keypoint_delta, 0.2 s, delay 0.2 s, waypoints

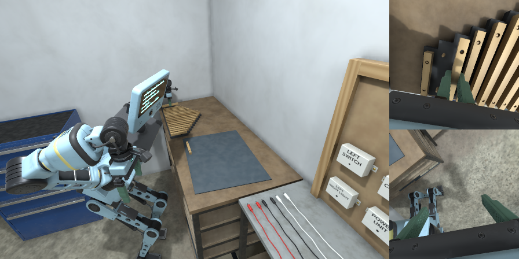R -249 475 482, 0 100 0, -8 0 -100, 110. L -291 702 1722, 1 100 0, 26 -1 -97, 14. Base. Camera 759, -4 50 87, 100 8 0

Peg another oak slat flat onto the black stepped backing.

R500500500 L500506500496500513504500487 B500500500
